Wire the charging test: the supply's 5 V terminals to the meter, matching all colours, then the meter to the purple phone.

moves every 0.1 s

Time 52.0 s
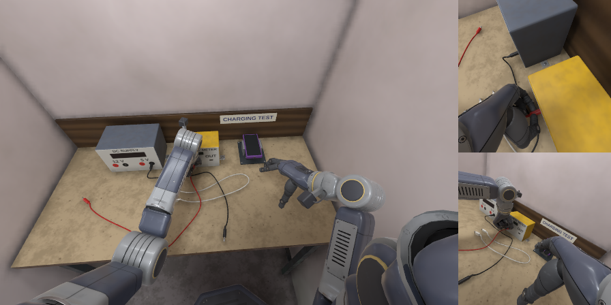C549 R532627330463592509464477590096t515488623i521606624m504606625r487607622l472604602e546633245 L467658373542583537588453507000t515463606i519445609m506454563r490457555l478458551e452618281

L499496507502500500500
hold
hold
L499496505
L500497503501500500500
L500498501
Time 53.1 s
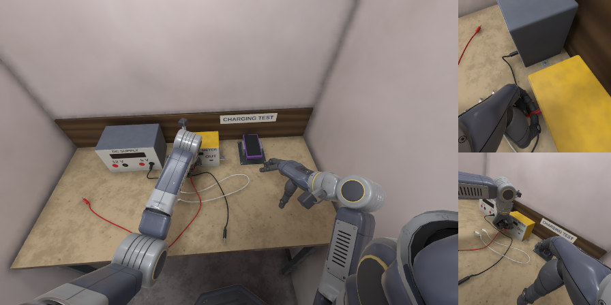C549 R533627329463593509464477590096t515488623i521606624m504606625r487607622l472604602e546632244 L467658371542583537587452507000t516463606i519445609m506454563r490457555l478458551e452619279

Lt503482489i504519487
Lt503482488i504519486
Lt503485491i504516490
Lt501495497i501506497
L500498500t500501500i500499500
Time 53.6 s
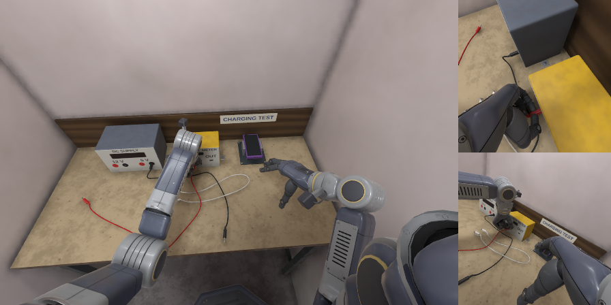C549 R533627329463593509464477590096t515488623i521606624m504606625r487607622l472604602e546632244 L467658371543583537587452507000t516464606i519445609m506454562r490457555l478458551e453619279

Lt500502500i500498500
Lt500503500i500497500
L499497499t500504501i500497500
L497494497t501508502i499491499m500501505r500502504l500502504
L494489494t501505500m500502507r500501503l500501503
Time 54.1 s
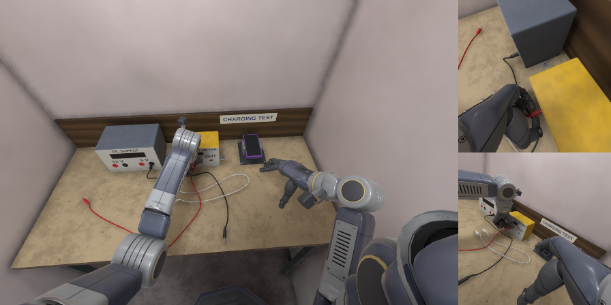C549 R532627329463593508464477590096t515488623i521606624m504606625r487607622l472604602e546632244 L467656371543582537587452506007t516469607i518439609m506455563r490457556l478459551e452619279

L490485491500499501500i499495499m500500507r500502507l501502506
L481483485501497502500i500500499m500500506r500501504l501501503
L472484478501494503500i500501500m500500505l500500502
L463487476501489506500m500501504r500500502l500500502
L455491476501484508500
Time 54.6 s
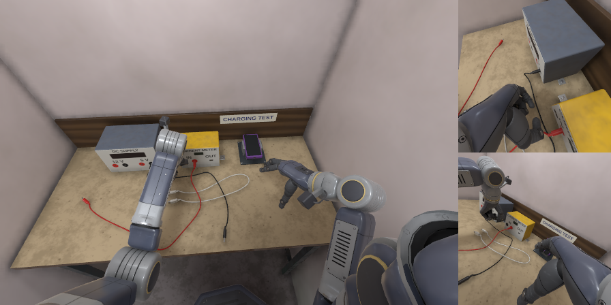C549 R532627329463592509464477590096t515488623i521606624m504606625r487607622l472604602e546632244 L452648362531584544589458517011t517472606i517434608m506456573r490459563l478460557e449623274

L452494477500483509500r500500502e488507488
L450496478500483509500m500500501r500500502l500500502
L450499479500484509500
L450500480499485509500r500500502
L450501480498485508500
